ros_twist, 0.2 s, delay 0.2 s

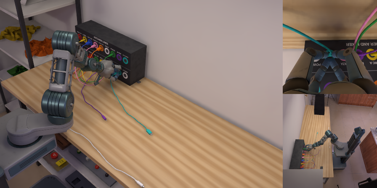R 712 48 75, 83 1 -56, 40 69 60, 9, tips 0 -19 155, 21 0 156, 0 8 151, -8 0 151. Base. Camera -324 -940 1026, 63 48 -62, 64 -77 5

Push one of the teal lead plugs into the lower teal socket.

twist: {linear: {x: -0.007, y: -0.001, z: 0.000}, angular: {x: 0.00, y: -0.49, z: -0.04}}
gripper: {position: 0.000}
thumb: {thumb_x: 0.000, thumb_y: 0.000, thumb_z: 0.000}
index: {index_x: 0.000, index_y: 0.000, index_z: 0.000}
middle: {middle_x: 0.000, middle_y: 0.000, middle_z: 0.000}
ring: {ring_x: 0.000, ring_y: 0.000, ring_z: 0.000}
cmd_vel: {linear: {x: 0.000, y: 0.000}, angular: {z: 0.00}}
